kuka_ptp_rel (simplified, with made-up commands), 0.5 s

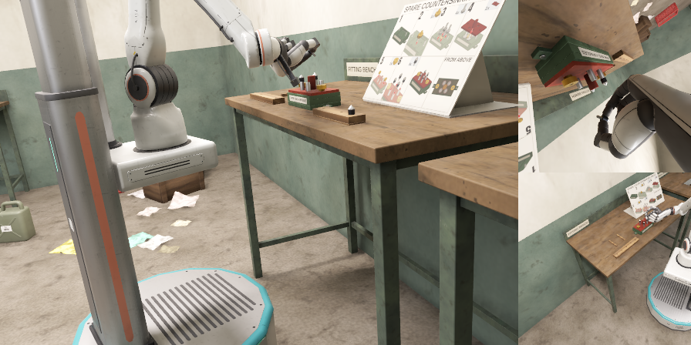R joints 59 1 138 52 105 67, 504 -185 1030, 97 1 22, 10 88 -46, 2, tips 25 49 155, 26 82 157, 9 63 91, -14 59 82, -31 59 74. Torso joints 400. Base. Camera -375 -1227 1058, 50 82 -28, 83 -55 -11

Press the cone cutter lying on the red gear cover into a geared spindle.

PTP_REL {A1 0.39, A2 1.60, A3 3.24, A4 2.77, A5 5.64, A6 11.48}
GRIP(0.3)
